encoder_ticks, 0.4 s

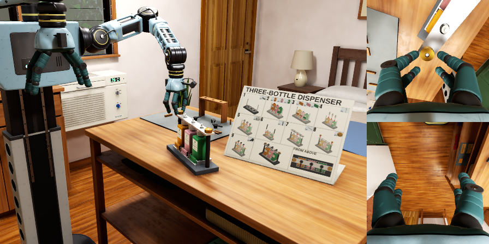R joints 115 21 -101 64 -69 98 133, 555 -125 383, 0 0 -100, 0 100 0, 112, tips 19 -66 131, 19 66 131, -19 66 131, -19 -66 131. L joints 16 109 -36 120 -83 64 -53, 342 436 172, 0 0 -100, 29 -96 0, 34, tips 18 25 131, 19 -25 131, -19 -24 131, -19 24 131. Torso joints 796. Base. Camera 1352 -445 548, -70 64 -31, 67 74 1
3351,2289,901,2779,1265,3167,3556,112,19,-66,131,19,66,131,-19,66,131,-19,-66,131,2228,3293,1633,3416,1106,2777,1440,34,18,25,131,19,-25,131,-19,-24,131,-19,24,131,796,0,0,2048

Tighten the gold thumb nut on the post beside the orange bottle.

3351,2289,901,2779,1265,3167,3557,112,19,-66,131,19,66,131,-19,66,131,-19,-66,131,2194,3264,1714,3412,1099,2822,2194,34,18,25,131,19,-25,131,-19,-24,131,-19,25,131,796,0,0,2048
